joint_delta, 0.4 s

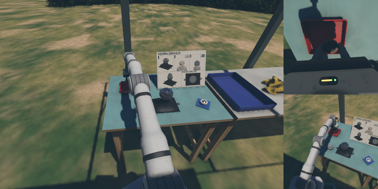R joints 17 67 33 -1 77 6, 790 -224 71, 4 -2 -100, -38 -92 1, 49. Torso joints 427. Camera -2 109 668, 67 -37 -65, -48 -88 0

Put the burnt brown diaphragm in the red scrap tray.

R492518481499502507496
